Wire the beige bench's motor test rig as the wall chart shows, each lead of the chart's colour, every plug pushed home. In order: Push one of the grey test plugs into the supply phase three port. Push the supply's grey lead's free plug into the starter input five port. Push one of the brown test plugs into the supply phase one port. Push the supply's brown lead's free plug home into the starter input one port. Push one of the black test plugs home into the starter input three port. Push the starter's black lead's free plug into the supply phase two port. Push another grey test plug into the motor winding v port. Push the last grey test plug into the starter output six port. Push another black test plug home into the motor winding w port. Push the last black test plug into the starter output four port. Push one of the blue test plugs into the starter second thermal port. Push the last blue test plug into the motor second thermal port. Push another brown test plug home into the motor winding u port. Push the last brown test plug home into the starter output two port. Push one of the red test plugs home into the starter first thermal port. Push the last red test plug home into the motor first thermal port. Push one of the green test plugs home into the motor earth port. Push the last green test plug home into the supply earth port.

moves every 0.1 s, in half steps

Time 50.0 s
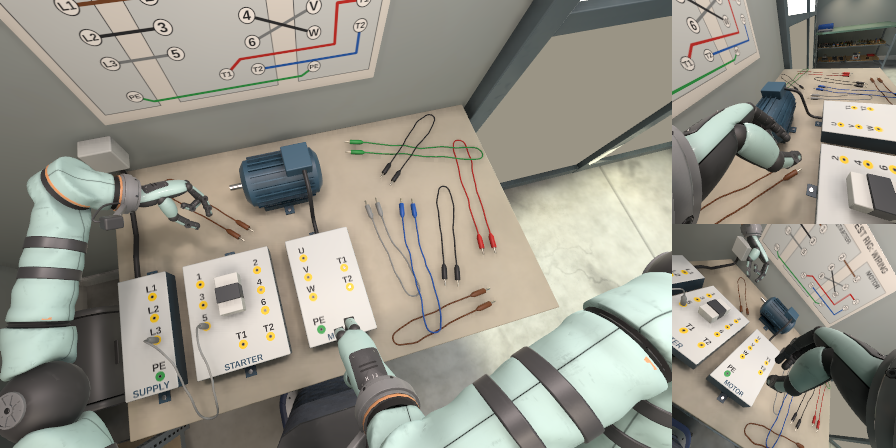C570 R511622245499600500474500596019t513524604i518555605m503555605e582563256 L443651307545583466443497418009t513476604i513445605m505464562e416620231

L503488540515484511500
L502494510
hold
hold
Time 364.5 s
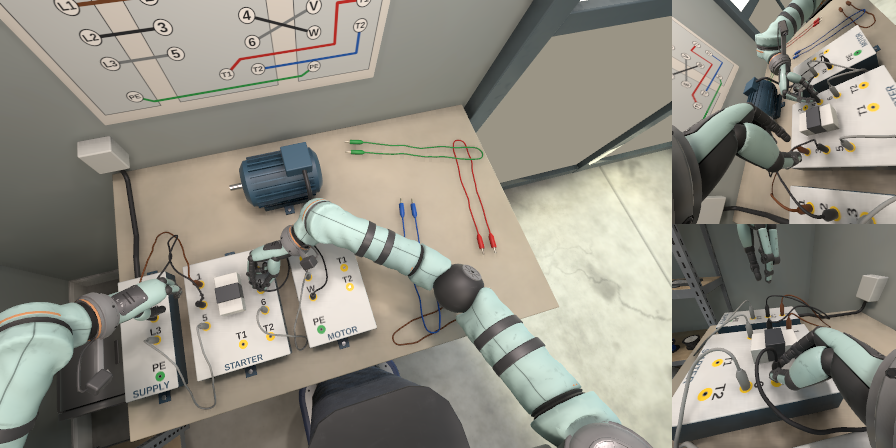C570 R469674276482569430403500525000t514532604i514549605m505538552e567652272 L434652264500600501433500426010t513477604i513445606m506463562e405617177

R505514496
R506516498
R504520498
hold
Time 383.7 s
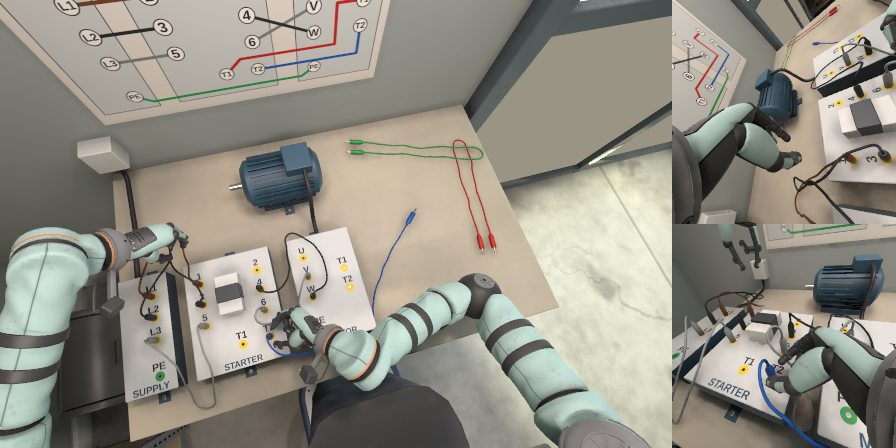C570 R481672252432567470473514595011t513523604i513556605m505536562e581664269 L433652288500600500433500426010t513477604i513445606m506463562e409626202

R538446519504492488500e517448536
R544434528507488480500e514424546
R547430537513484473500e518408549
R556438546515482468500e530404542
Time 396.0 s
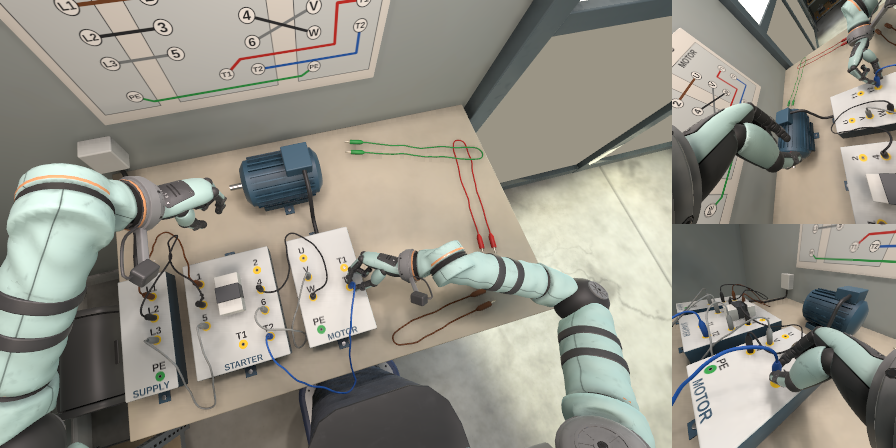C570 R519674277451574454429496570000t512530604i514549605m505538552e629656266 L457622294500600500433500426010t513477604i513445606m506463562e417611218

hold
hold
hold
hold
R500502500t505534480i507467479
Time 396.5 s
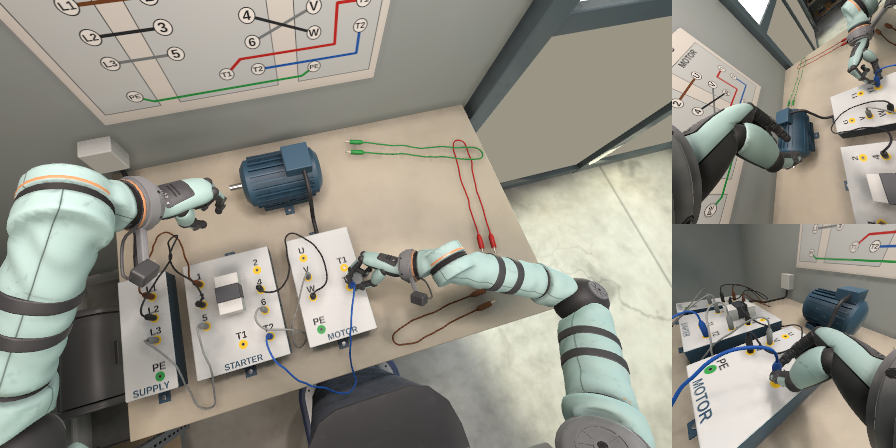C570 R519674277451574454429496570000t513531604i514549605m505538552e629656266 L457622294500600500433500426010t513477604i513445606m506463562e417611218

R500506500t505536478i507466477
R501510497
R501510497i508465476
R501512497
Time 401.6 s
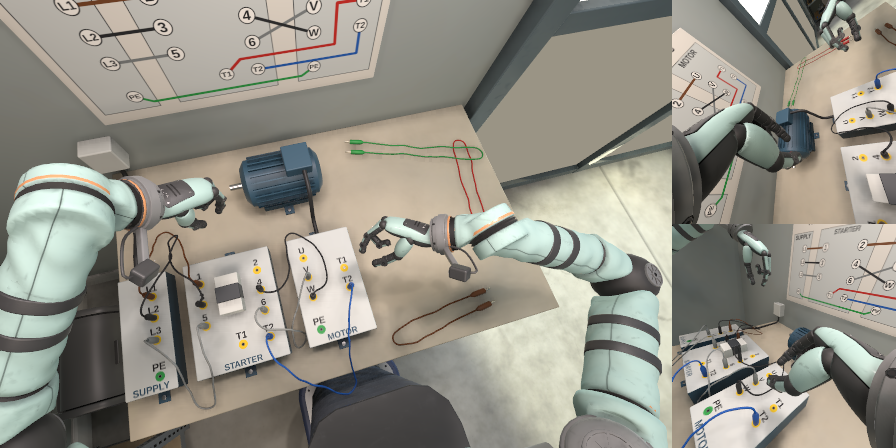C570 R522640285446574461430486570009t513524604i513555605m505536562e632633273 L457622294500600500433500426010t513477604i513445606m506463562e417611218

R469466515531502522500e492488507
R465458510537500528500e492486507
R465448504541494533500e490484508
R465440493549488534500e489480509
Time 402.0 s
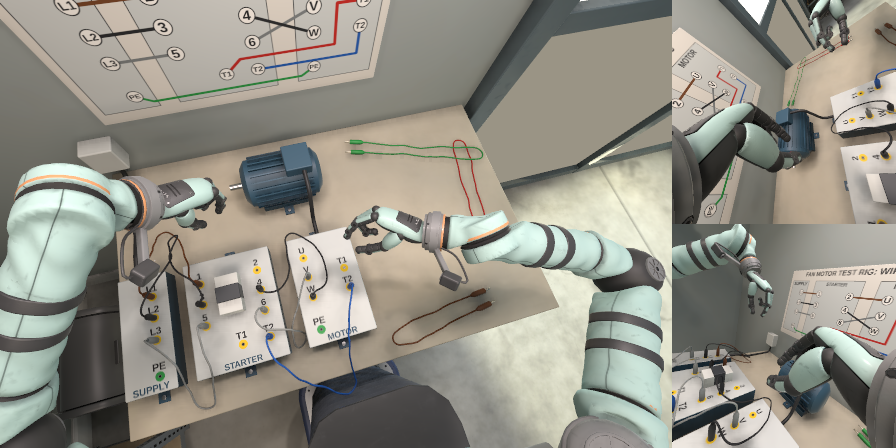C570 R514631288431570479435454561010t513524604i513555605m505536562e631629275 L457622294500600500433500426010t513477604i513445606m506463562e417610217

R464438476554482536500e487478510
R468436455558472537500e487476510
R476442432563462537500e484474509
R487456410565452536500e486470508
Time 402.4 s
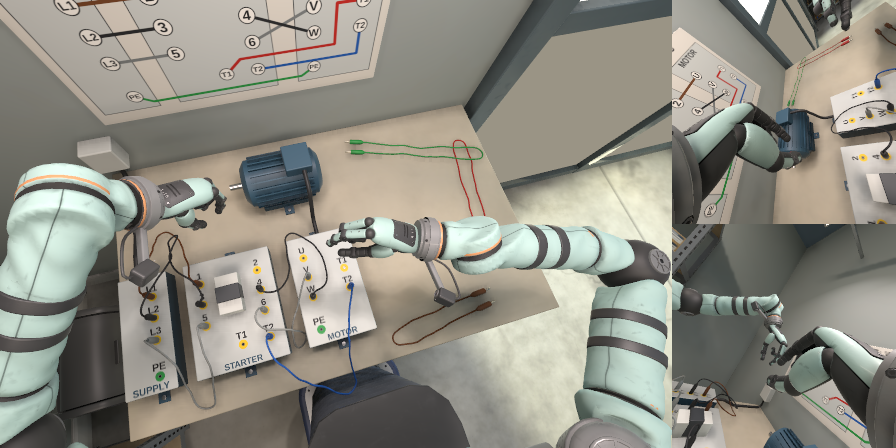C570 R507618280417555491445419519010t513524604i513555605m505536562e628624277 L457622294500600500433500426010t513477604i513445606m506463562e417610217

R500476390567442531500e486466508
R516502377567432522500e486464508
R537530373566424514500e488462507
R561558380566418503500e487460505
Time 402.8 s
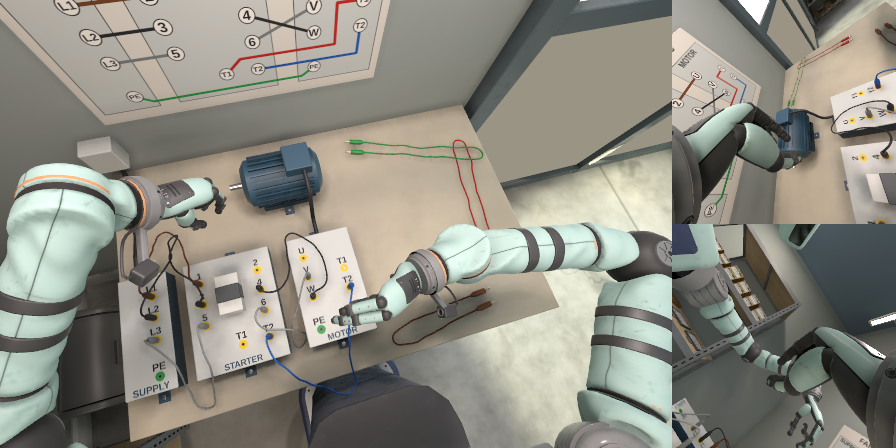C570 R510618253416547474468418453009t513524604i513555605m505536562e625617278 L457622294500600500433500426010t513477604i513445606m506463562e417610217

R583584397563416491500e486460503
R602600422561416479500e484460502
R617604454558418468500e486460502
R628600486555424456500e487462501
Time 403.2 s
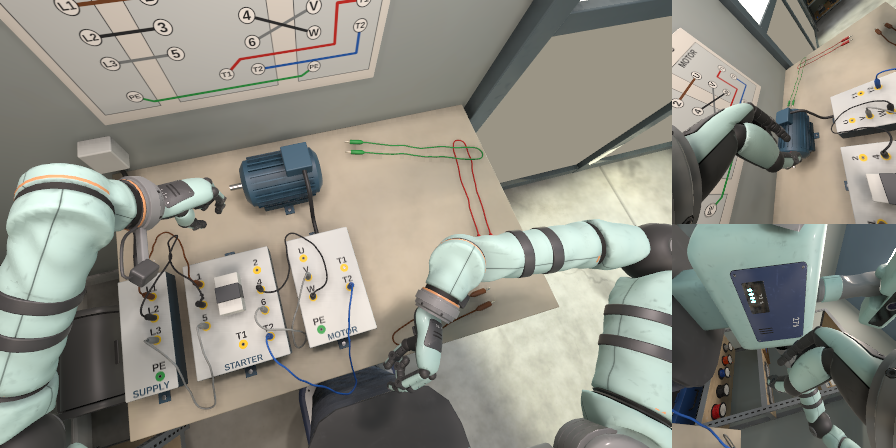C570 R532640236446572457505452413009t513524604i513555605m505536562e624608278 L457622294500600500433500426010t513477604i513445606m506463562e417610217

R633588515554430448500e481466501
R633570539549440441500e485464500
R624546555548450437500e487464499
R614522562546460438500e486464497
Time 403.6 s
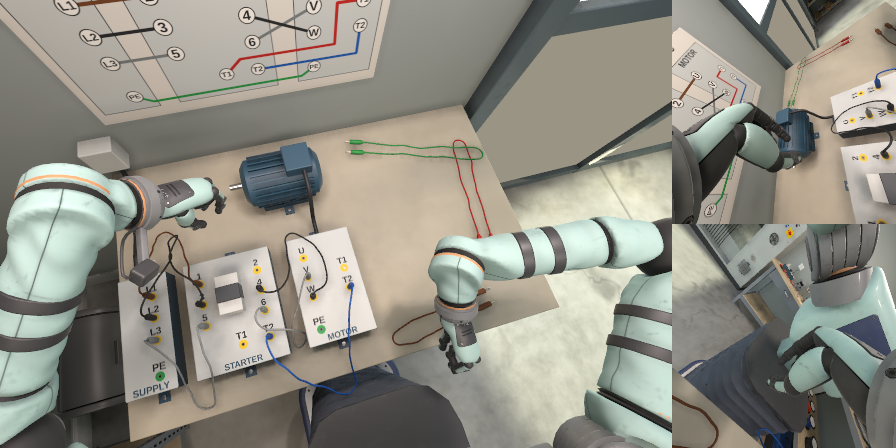C570 R563657244498597476533478408009t513524604i513555605m505536562e622601277 L457622294500600500433500426010t513477604i513445606m506463562e417610217

R600504560544470439500e487468499
R587490555541480442500e490474497
R572480550537488448500e490478497
R560476540533492454500e490478497
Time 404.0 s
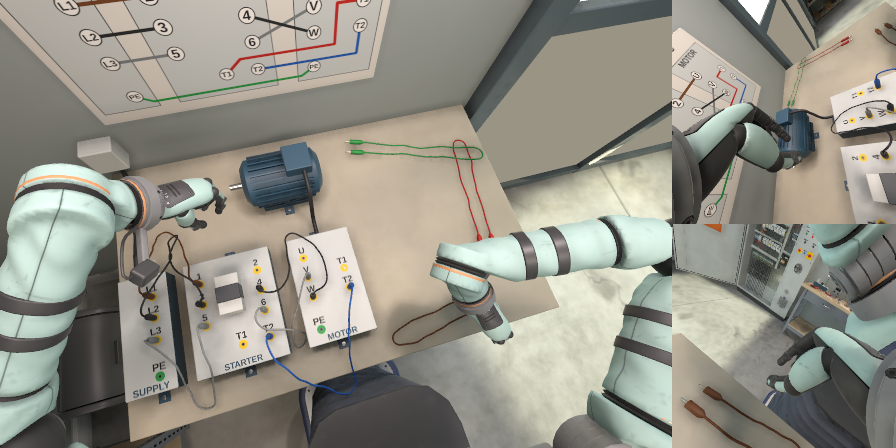C570 R584656258541591508541490409009t513524604i513555605m505536562e621595276 L457622294500600500433500426010t513477604i513445606m506463562e417611218

R547474530530496462500e490480497
R535476522527500470500e495486498
R526478515521500476500e493488499
R519484510515502483500e493490499
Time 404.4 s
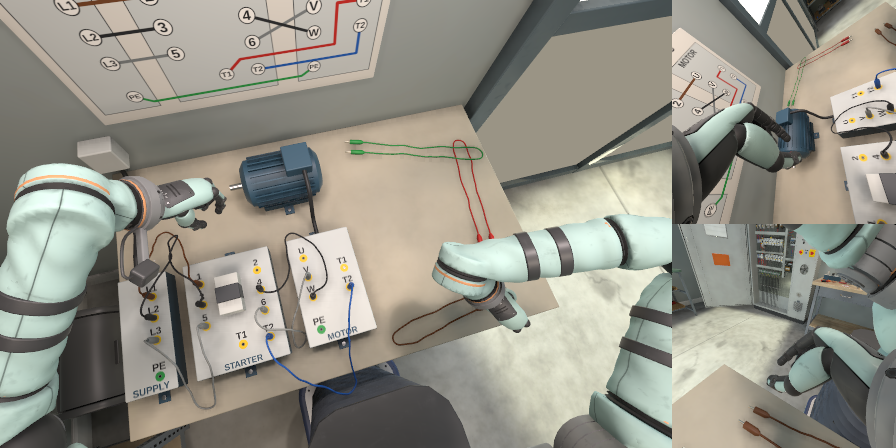C570 R593651265560576525540498409009t513524604i513555605m505536562e621592275 L457622294500600500433500426010t513477604i513445606m506463562e417611217

R512488504511502489500e496496500
hold
hold
hold
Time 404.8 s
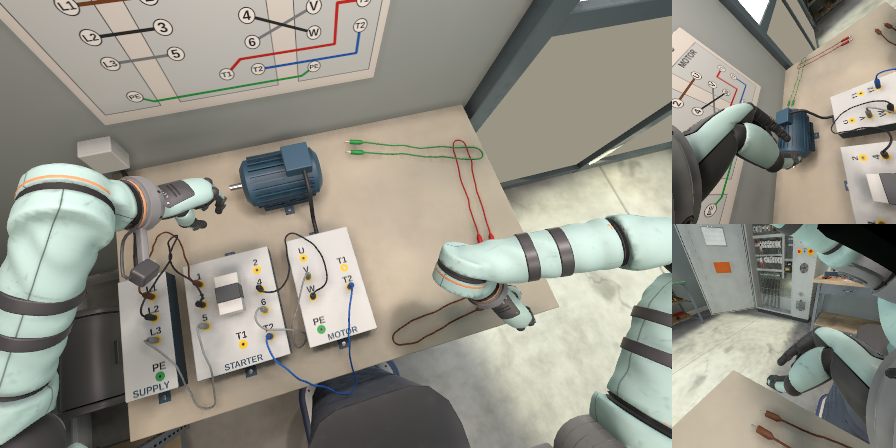C570 R594649265564571528540500408009t513524604i513555605m505536562e621591275 L457622294500600500433500426010t513477604i513445606m506463562e417610217

R501528497e489514509
R502562499e486534519
R502580499500500500500e486558523
R501588497
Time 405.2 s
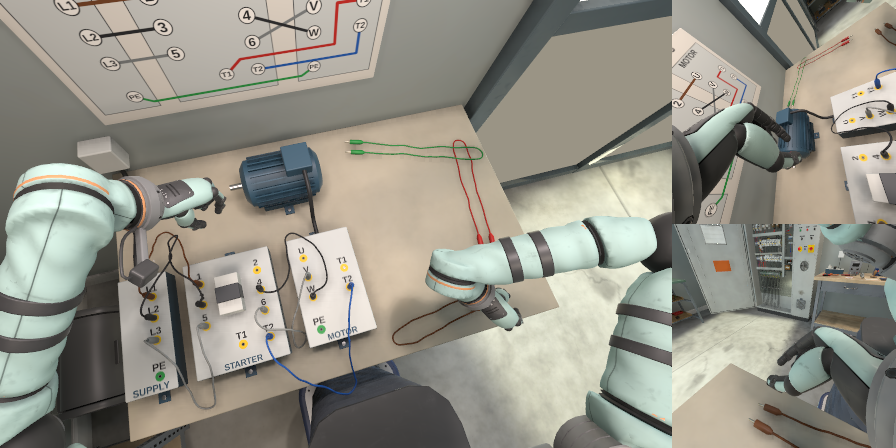C570 R595661266565571528539500408009t513524604i513555605m505536562e618598278 L457622294500600500433500426010t513477604i513445606m506463562e417610217

R503588497500498500500
R503578497
R501564497
R501554497
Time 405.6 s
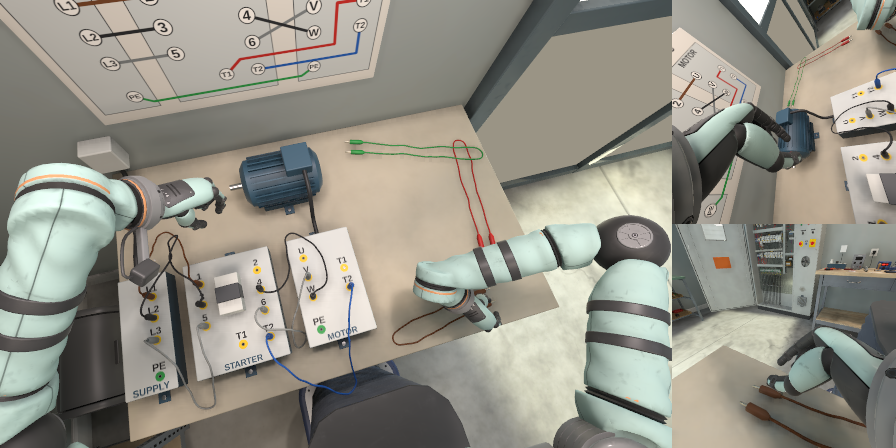C570 R595679266565571528540499408009t513524604i513555605m505536562e615612282 L457622294500600500433500426010t513477604i513445606m506463562e417610217

R501544497
R501534497
R501518497
hold
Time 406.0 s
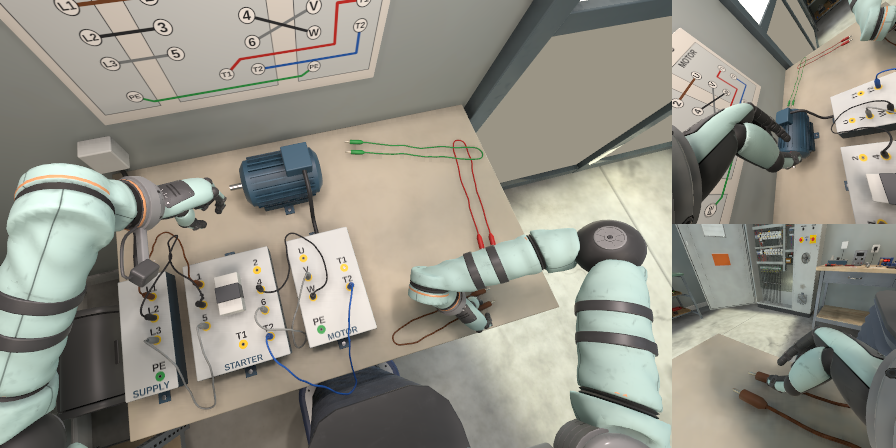C570 R595687265565571528540499408009t513524604i513555605m505536562e614618282 L457622294500600500433500426010t513477604i513445606m506463562e417610217

hold
hold
hold
R505508502
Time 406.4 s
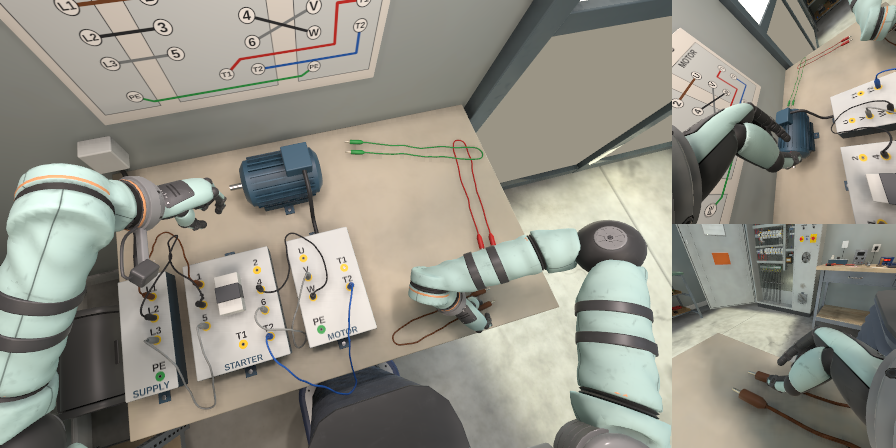C570 R595688265565571528540500408009t513524604i513555605m505536562e614618282 L457622294500600500433500426010t513477604i513445606m506463562e417610217

R508520503502500499500
R510520503
R509516501
R507512501
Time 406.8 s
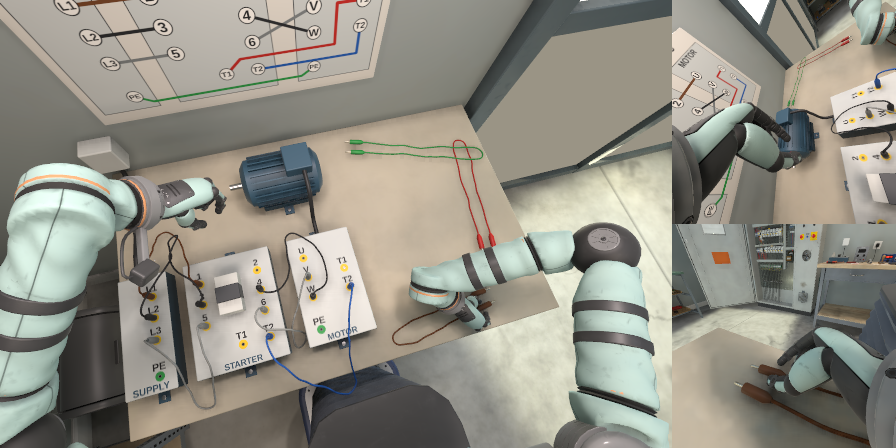C570 R597692266565571528540500408009t513524604i513555605m505536562e614621282 L457622294500600500433500426010t513477604i513445606m506463562e417610217

R506510500
R504504498
R502500499
Rt499502500i500498500
Rt499504500i500496500
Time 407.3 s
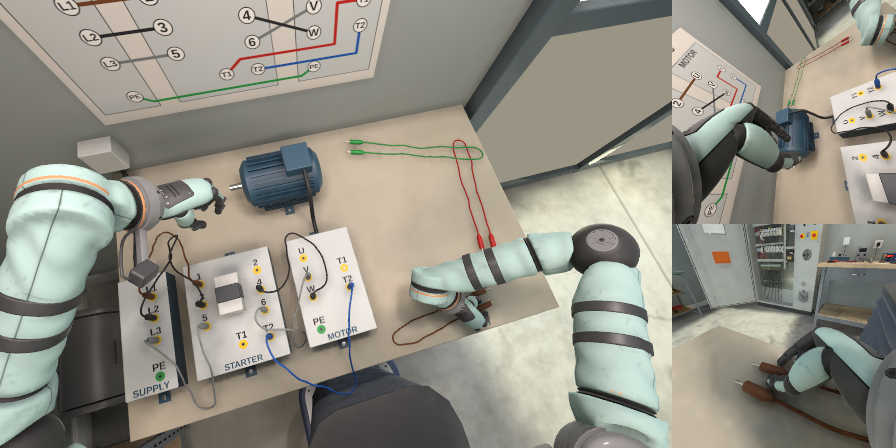C570 R597693267565570529540500408009t513524604i513555605m505536562e615621282 L457622294500600500433500426010t513477604i513445606m506463562e417610217

hold
Rt499504500i500495500
Rt499504500i500495500
Rt499504500i500494500
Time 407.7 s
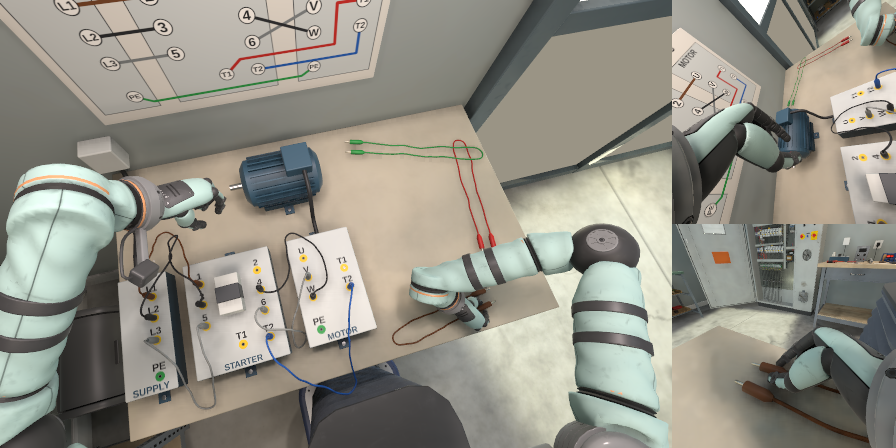C570 R597693266565570529540500408004t514528605i513551606m505536562e614621282 L457622294500600500433500426010t513477604i513445606m506463562e417610217

Rt499505500i500494500
Rt500505498i501493497
Rt501516494i503483493m500500498
Rt502526488i505474486m500500497
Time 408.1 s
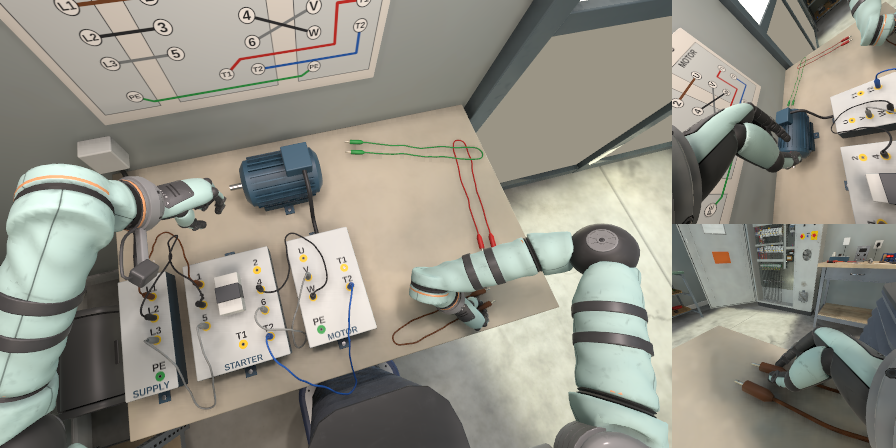C570 R597693267565570529540500408001t514529604i514549606m505537561e614621282 L457622294500600500433500426010t513477604i513445606m506463562e417611218

Rt503528486i506473485
Rt502528486i505472485m500500497
Rm500500497
hold
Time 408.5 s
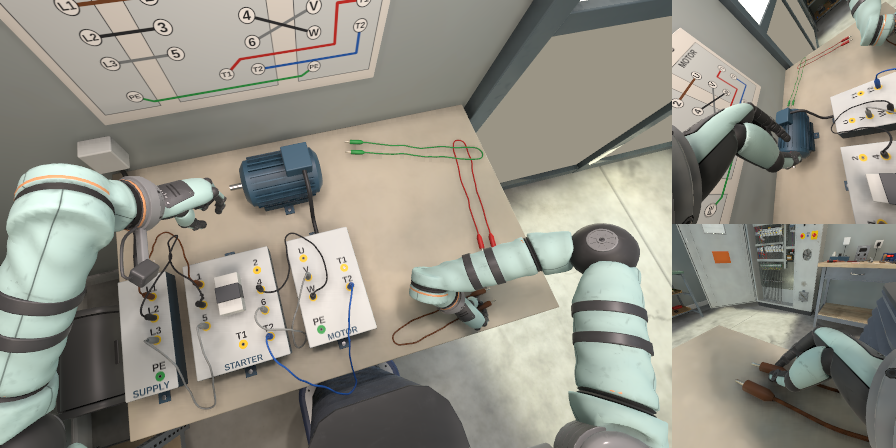C570 R597693267565571529540500408000t514530604i514548605m505537558e615621282 L457622294500600500433500426010t513477604i513445606m506463562e417610217

Rm500500497
hold
hold
Rm500500498
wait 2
R501486497m500501498
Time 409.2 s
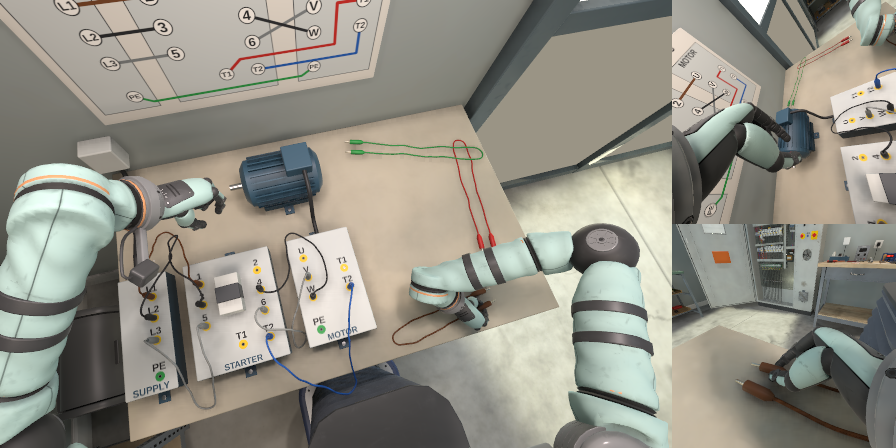C570 R597693267565571529540500408000t513530604i514549605m506537554e615621282 L457622294500600500433500426010t513477604i513445606m506463562e417610217

R501474497
R501462497501502502500t502521491i504478489
R500452500499504503500t501513495i502485494
R496440502497508508500t501512496i502486495
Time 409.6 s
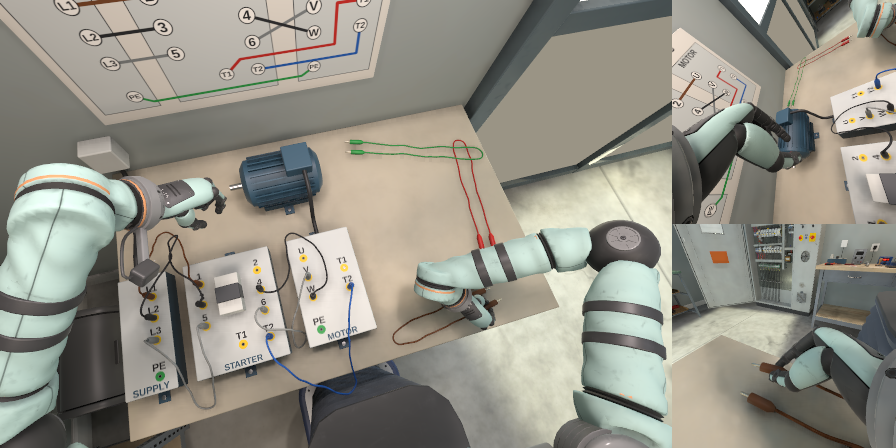C570 R597684267564572527538500408001t513530604i513549606m506538552e617616281 L457622294500600500433500426010t513477604i513445606m506463562e417610217

R490426502495514513500
R486412503493520520500t502516494i503483493
R481402508493524525500t503519492i504481491
R477396507494526526500t503522491i504478490
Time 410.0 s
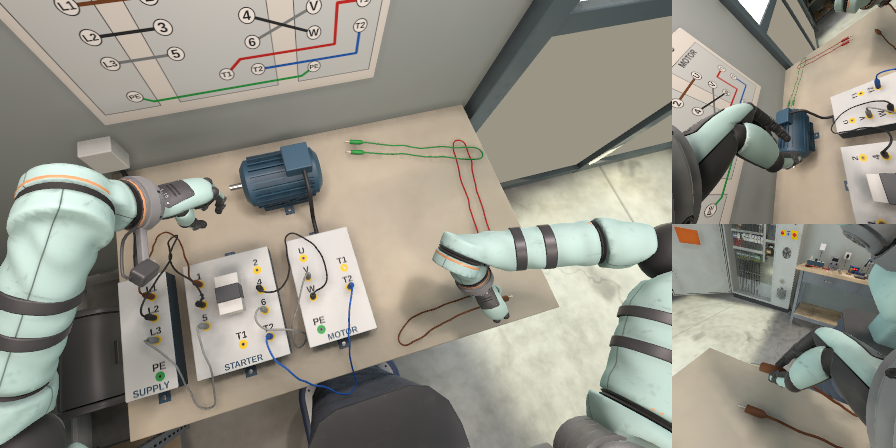C570 R593665268554583514523501403001t513529604i513548605m506538552e626603276 L457622294500600500433500426010t513477604i513445606m506463562e417610217

R471398510494528528500t503525489i505476488
R460406512495528530500t503527487i505474486
R443416515496530532500t503528486i505473485
R430430518498530531500
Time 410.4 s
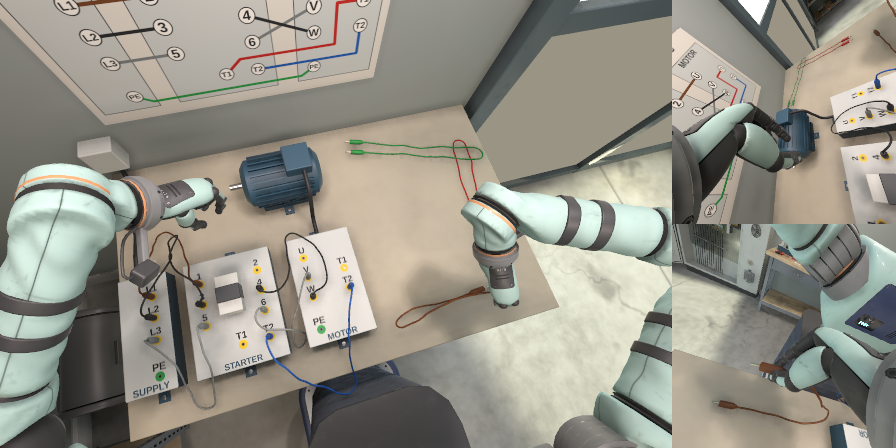C570 R581646270534594501501501400000t513530604i514548605m506538552e631596271 L457622294500600500433500426010t513477604i513445606m506463562e417610217

R420446522500530532500
R411462521501532534500
R410472522504532535500
R409480520507532534500
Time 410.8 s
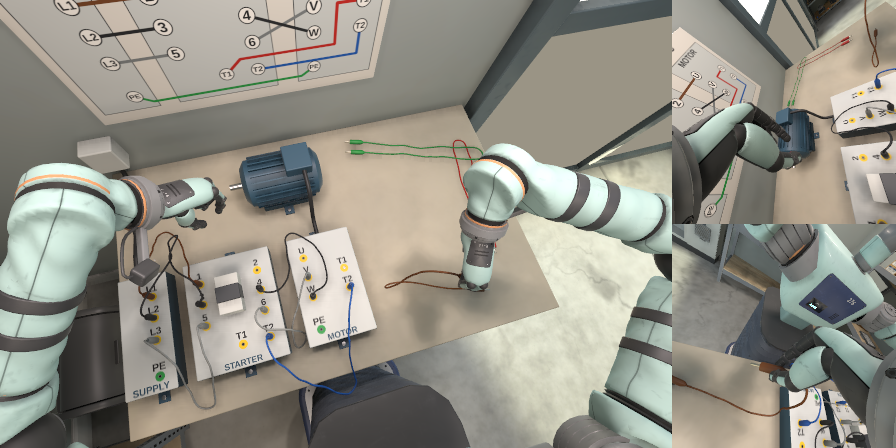C570 R561638276510600498478500402000t513530604i514548605m506538552e627598274 L457622294500600500433500426010t513477604i513445606m506463562e417610217

R407486521510532535500
R404492520510532535500
R404496520512532534500
R404500520515532533500
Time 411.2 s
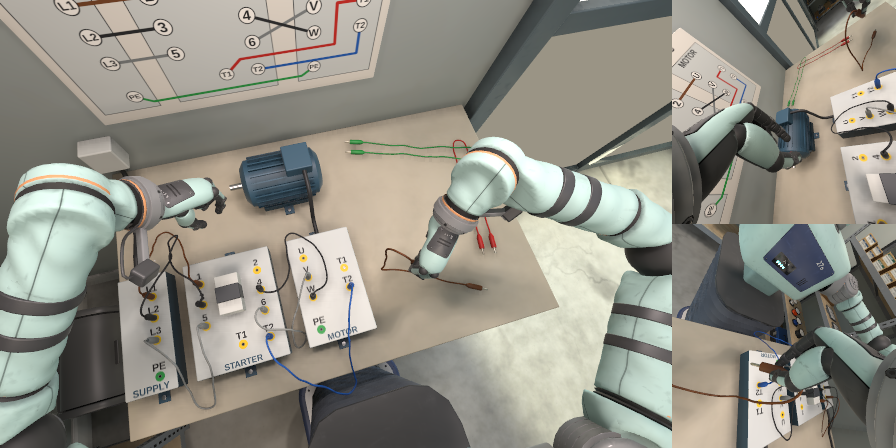C570 R540637281486599507456500410000t513530604i514548605m506538552e622604278 L457622294500600500433500426010t513477604i513445606m506463562e417610217

R404502520517532532500
R404506520519532531500
R402508519521532530500
R402516519520530528500
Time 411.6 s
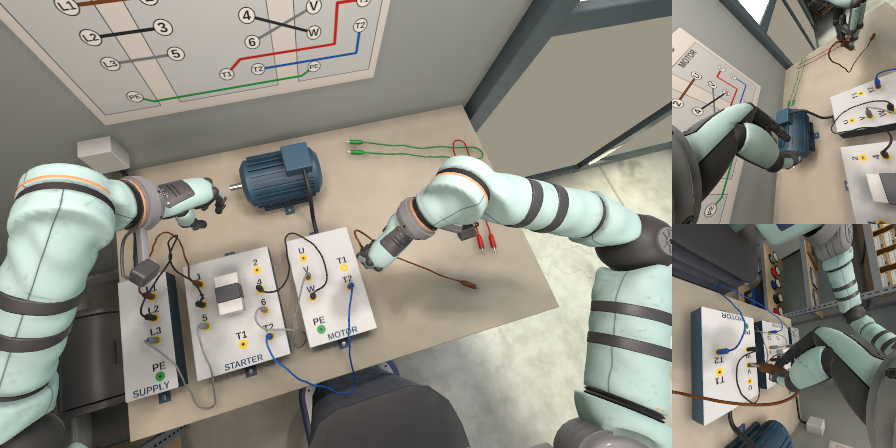C570 R518639286469591526436501423000t513530604i514548605m506538552e616608281 L457622294500600500433500426010t513477604i513445606m506463562e417610217

R402522519521530526500
R407536516523530525500
R415552513524528522500
R433570510524526521500t504527487i505472485
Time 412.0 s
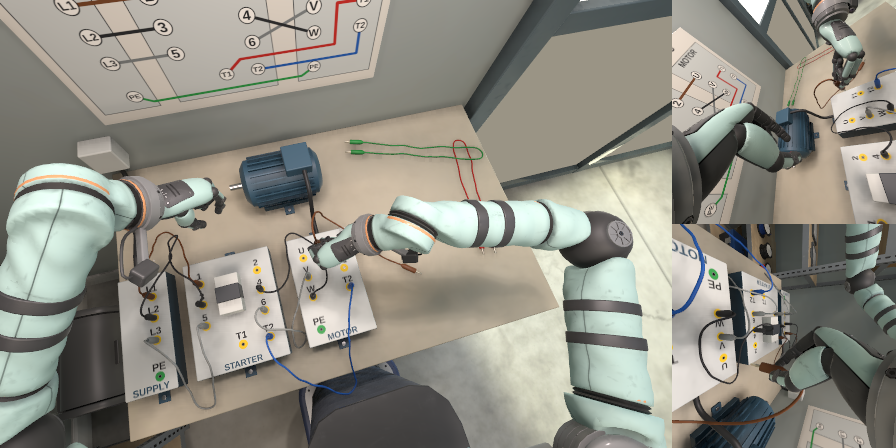C570 R498648291464580548421501439000t513530604i514548605m506538552e605614284 L457622294500600500433500426010t513477604i513445606m506463562e417610217

R452580504523522519500
R471576499519518514500
R486568497513514510500
R496558495
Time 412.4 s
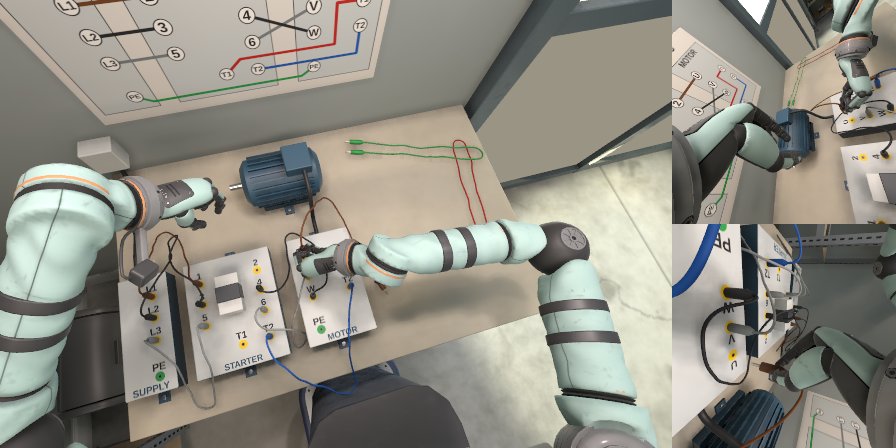C570 R492664292464570561414500449000t514530604i514548605m506538552e600627284 L457622294500600500433500426010t513477604i513445606m506463562e417610217

R500544496503502503500
R501524497t503521491i504478490
Rt502513495i502486494
Rt502513496i502487495
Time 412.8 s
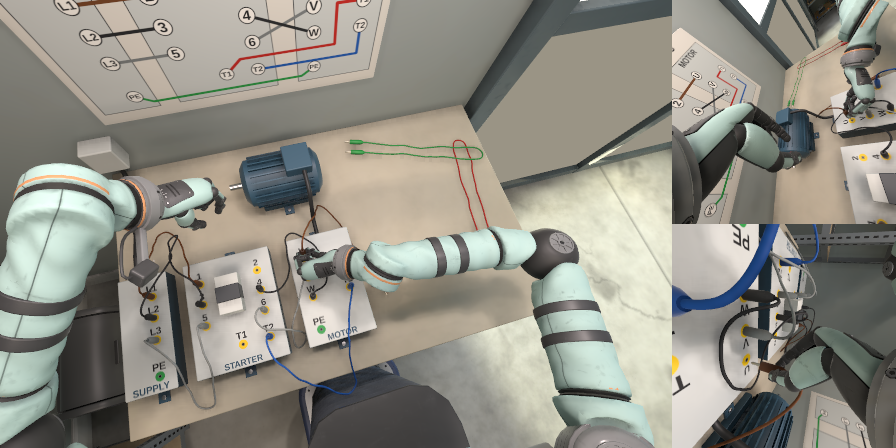C570 R492669292463569562414500449001t514530604i513549606m506538552e600633283 L457622294500600500433500426010t513477604i513445606m506463562e417610217

hold
hold
hold
hold
R504496498
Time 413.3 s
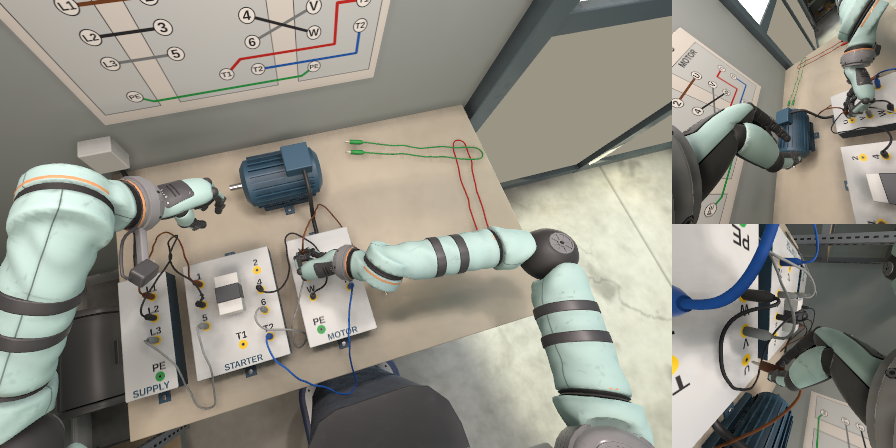C570 R492669292463570562414500449001t515529605i513549606m506538552e600633283 L457622294500600500433500426010t513477604i513445606m506463562e417610217

hold
hold
hold
R503498497
R504502494503500497500
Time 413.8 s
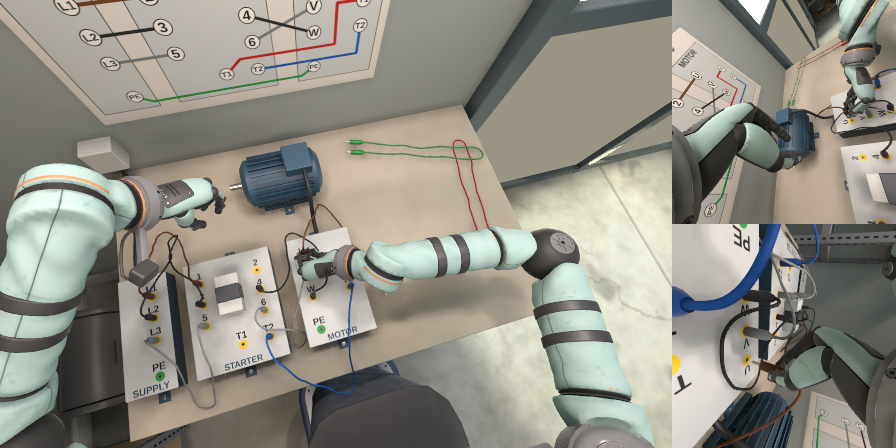C570 R492669292464569562414500449001t515529605i513549606m506538552e600633283 L457622294500600500433500426010t513477604i513445606m506463562e417610217

R506504493
R506504493503500497500
R502504495
R497502499
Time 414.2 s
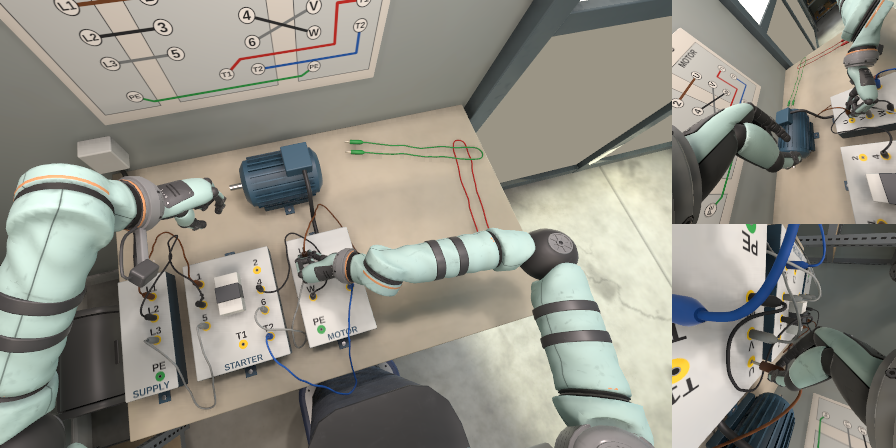C570 R493671291465569563414503449001t515529605i513549606m506538552e599633283 L457622294500600500433500426010t513477604i513445606m506463562e417610217

R496502502
R496502500
R497504499
R502504499
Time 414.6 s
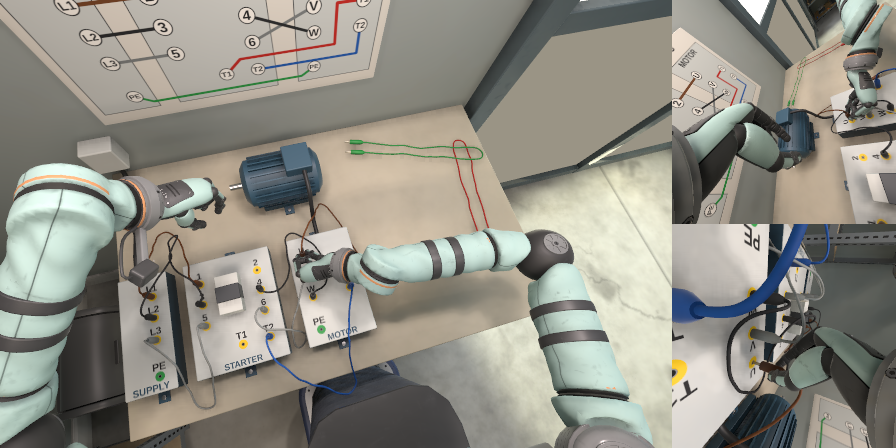C570 R491672291465569563414503449001t514529605i513549606m506538552e598634283 L457622294500600500433500426010t513477604i513445606m506463562e417610217

R504502498
R503502497
Rt500514495e498496501
Rt500515495i503484494
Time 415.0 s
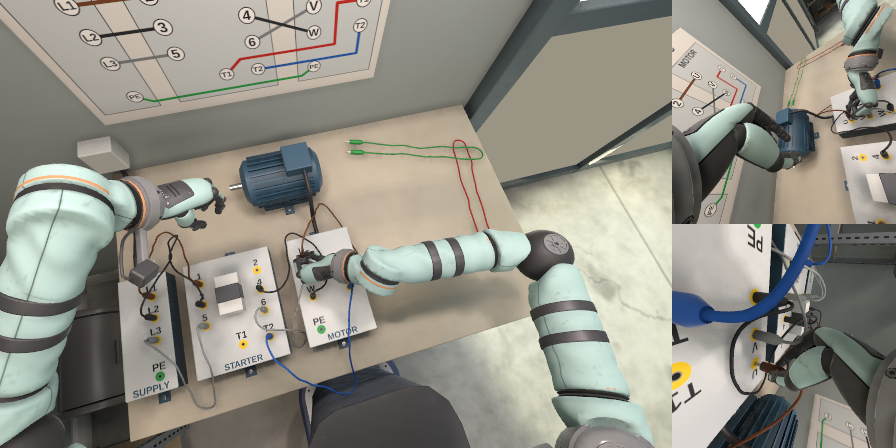C570 R492673291465569563414503449001t514529605i513549606m506538552e598634283 L457622294500600500433500426010t513477604i513445606m506463562e417610217

Rt501518493i504481492
Rt501521491i504478490
Rt502524489i505476488
Rt503526488i506473487
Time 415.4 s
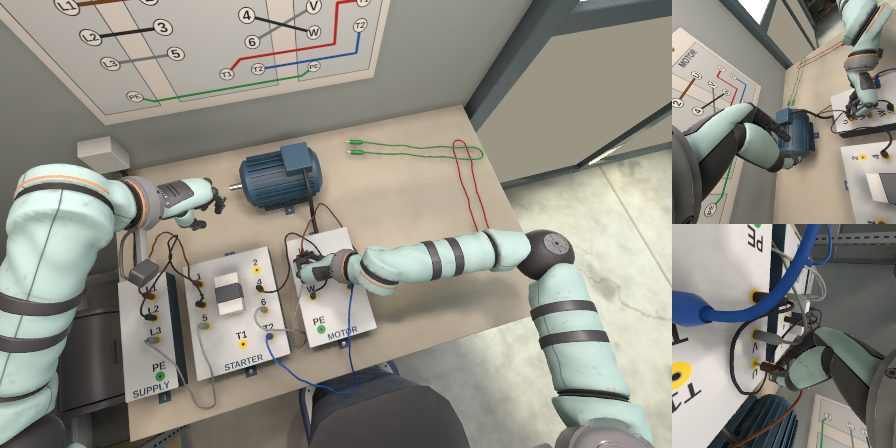C570 R492673291465569563414503449001t513530604i513549606m506538552e598634283 L457622294500600500433500426010t513477604i513445606m506463562e417610217

Rt503528486i506471484
hold
Rt504533481i508466479
R502502499t505537477i509463474
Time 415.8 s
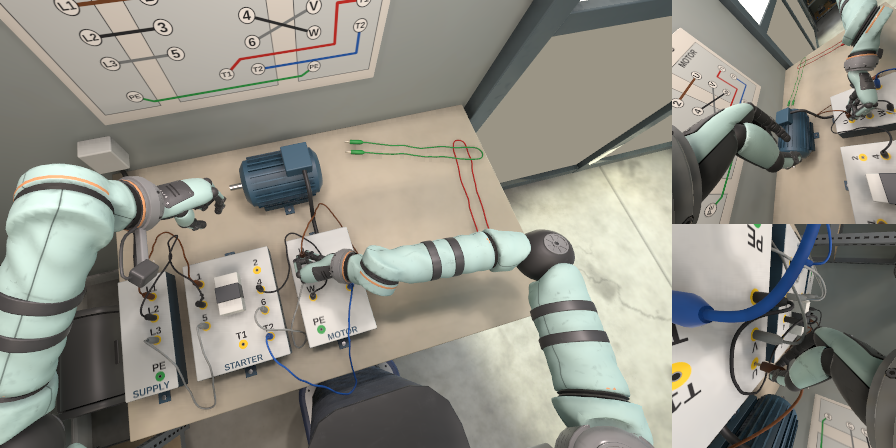C570 R492673291465569563414503449000t513531604i513549606m506538552e598634283 L457622294500600500433500426010t513477604i513445606m506463562e417610217

R502508499t505538476i509462473
R504510498
R504510500i509461473
R503510501
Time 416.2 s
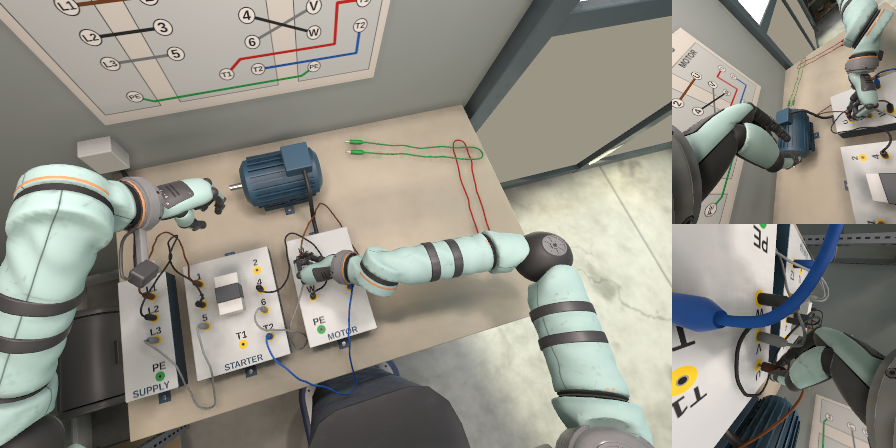C570 R492674291465569563414503449000t512531604i513549606m506538552e599635283 L457622294500600500433500426010t513477604i513445606m506463562e417610217

R503514503
R505516502
R505518502
hold
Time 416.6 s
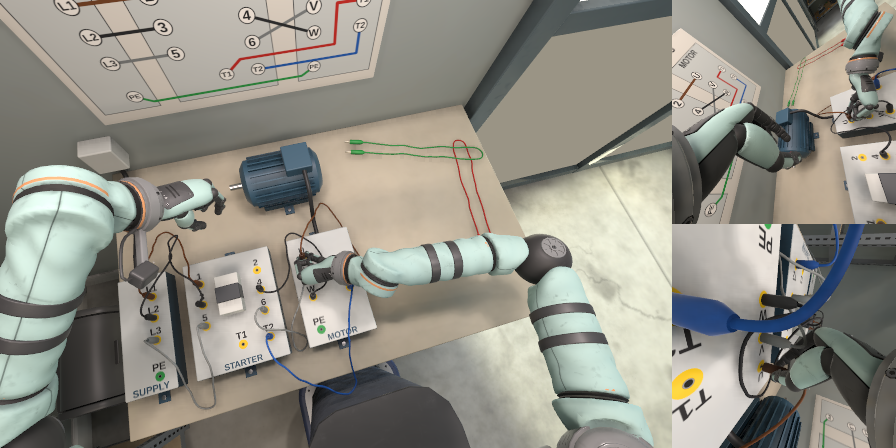C570 R492675291464569563414502449000t510532604i513549606m506538552e599636283 L457622294500600500433500426010t513477604i513445606m506463562e417610218

hold
R503510503
R503506503
hold
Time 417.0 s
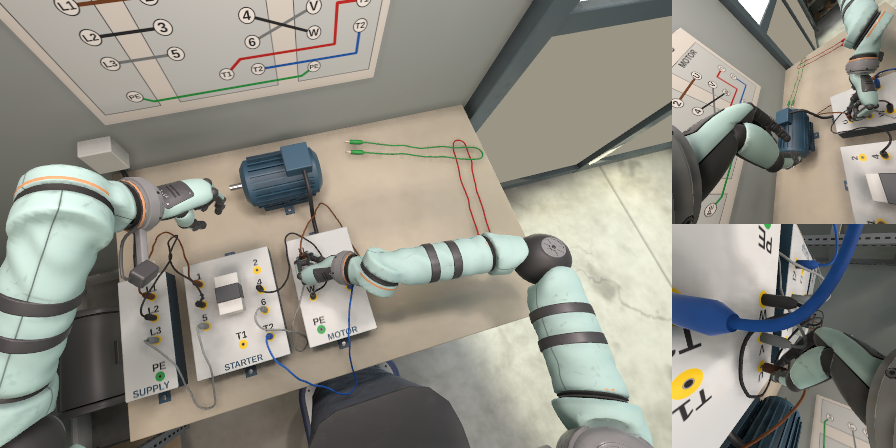C570 R492675291465569563414502449000t510532604i513549606m506538552e599637283 L457622294500600500433500426010t513477604i513445606m506463562e417611218

R503506503
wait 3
R503504503t508536477i509461473
R503500503t506526487i506471484m500500502
Rt503506498i502491496m500499504
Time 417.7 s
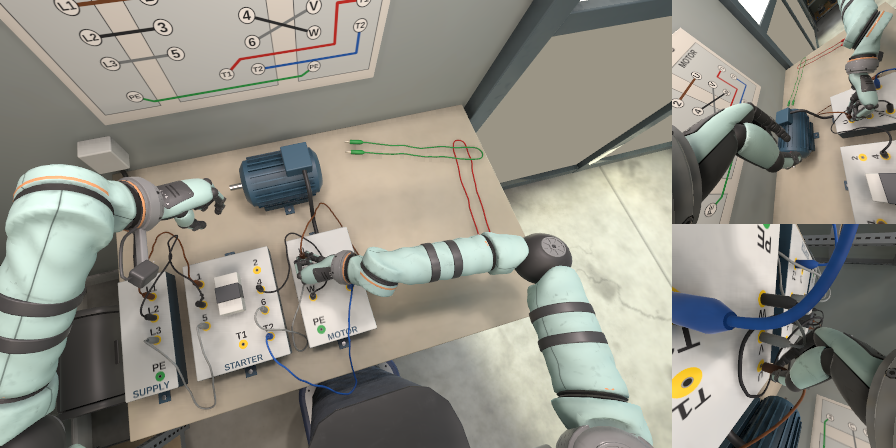C570 R492675291465569563414503449000t511531604i513549606m506538553e599636283 L457622294500600500433500426010t513477604i513445606m506463562e417611218

Rt502492500i500506499m500499508
Rt501490501i499508500m500499505
Rt501490501i499508500
Rt500494501i499506500m500500502
